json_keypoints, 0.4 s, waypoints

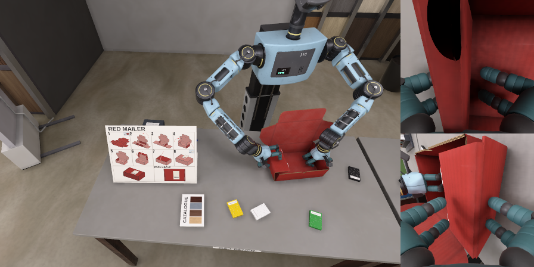R 457 -150 74, 4 77 -64, -4 -64 -77, 54, tips 19 -35 118, 19 35 118, -19 35 118, -19 -35 118. L 473 90 -2, 0 7 -100, -5 -100 -7, 30, tips 19 23 109, 19 -23 109, -19 -23 109, -19 23 109. Base. Camera 1011 -606 986, -65 10 -75, 16 99 -1
{"right": {"points": [451.7, -241.9, 150.6, 458.2, -126.3, 101.8, 455.2, -173.7, 45.2], "thumb": [18.6, -34.9, 117.8], "index": [18.6, 35.2, 117.7], "middle": [-18.6, 35.0, 117.6], "ring": [-18.6, -34.9, 117.5]}, "left": {"points": [472.6, 81.5, 117.8, 471.6, 65.1, -3.7, 474.3, 114.8, -0.1], "thumb": [18.6, 23.2, 109.0], "index": [18.6, -23.0, 109.1], "middle": [-18.6, -23.0, 109.2], "ring": [-18.6, 23.0, 109.1]}, "base": [0.0, 0.0, 0.000]}

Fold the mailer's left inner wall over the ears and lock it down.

{"right": {"points": [456.5, -189.4, 163.5, 460.9, -102.6, 72.9, 456.9, -168.1, 39.8], "thumb": [18.6, -35.0, 117.8], "index": [18.6, 34.8, 117.9], "middle": [-18.6, 34.7, 117.8], "ring": [-18.6, -35.2, 117.6]}, "left": {"points": [472.0, 82.3, 113.1, 471.0, 66.2, -8.4, 473.7, 115.8, -4.7], "thumb": [18.6, 22.9, 108.5], "index": [18.6, -23.2, 109.4], "middle": [-18.6, -23.0, 109.3], "ring": [-18.6, 23.4, 108.4]}}
